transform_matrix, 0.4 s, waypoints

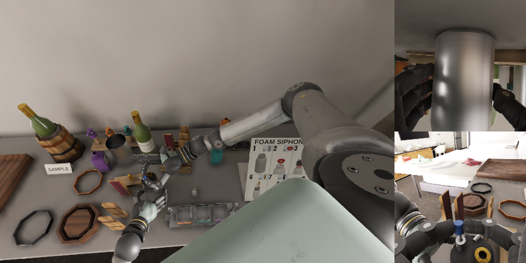R 442 -5 208, 2 98 -20, 100 -2 1, 7, tips 0 -15 129, 23 90 139, 0 10 130, -23 88 141. L 448 -18 66, 73 -56 -40, 61 79 1, 67, tips 0 45 145, 23 -38 146, 0 -39 146, -23 -37 146. Base. Head -30 50. Camera 120 -39 780, 56 -32 -77, -50 -87 0
right matrix: -0.002 1.000 0.021 0.442 0.199 -0.020 0.980 -0.005 0.980 0.006 -0.198 0.208; gripper: 0.007; thumb: 0.000 -0.015 0.129; index: 0.023 0.090 0.139; middle: 0.000 0.010 0.130; ring: -0.023 0.088 0.141
left matrix: -0.314 0.608 0.729 0.448 0.248 0.794 -0.555 -0.018 -0.917 0.007 -0.400 0.066; gripper: 0.067; thumb: 0.000 0.045 0.145; index: 0.023 -0.038 0.146; middle: 0.000 -0.039 0.146; ring: -0.023 -0.037 0.146
base: 0.000 0.000 0.000
head: -0.524 0.872

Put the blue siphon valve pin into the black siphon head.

right matrix: -0.027 0.999 0.026 0.443 0.187 -0.020 0.982 -0.003 0.982 0.031 -0.186 0.204; gripper: 0.000; thumb: 0.000 -0.012 0.128; index: 0.023 0.092 0.139; middle: 0.000 0.005 0.128; ring: -0.023 0.091 0.138
left matrix: -0.313 0.608 0.730 0.448 0.243 0.794 -0.557 -0.019 -0.918 0.003 -0.396 0.064; gripper: 0.052; thumb: 0.000 0.014 0.140; index: 0.023 -0.021 0.143; middle: 0.000 -0.022 0.144; ring: -0.023 -0.022 0.144
head: -0.520 0.871
